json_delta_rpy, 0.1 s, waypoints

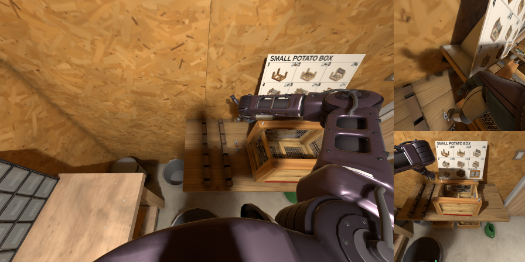R 524 -339 212, 18 19 -97, 26 -96 -14, 20, tips 13 17 105, 13 62 105, 5 36 62, -8 34 56, -18 33 50. Base. Head -11 54. Camera 123 -17 750, 57 -11 -81, -20 -98 0

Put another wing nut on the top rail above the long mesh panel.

{"arm": {"position": {"x": -6.7, "y": -0.6, "z": -31.0}, "rotation": {"roll": -1.0, "pitch": 4.0, "yaw": -3.4}, "thumb": {"thumb_x": 0.1, "thumb_y": 0.0, "thumb_z": 0.0}, "index": {"index_x": -0.5, "index_y": -0.3, "index_z": 0.2}, "middle": {"middle_x": -0.1, "middle_y": -0.1, "middle_z": 0.2}, "ring": {"ring_x": 0.0, "ring_y": 0.0, "ring_z": 0.2}, "little": {"little_x": -0.7, "little_y": 0.0, "little_z": 0.0}}, "base": {"forward": 0.3, "left": 0.5, "turn_left": 0.0}}
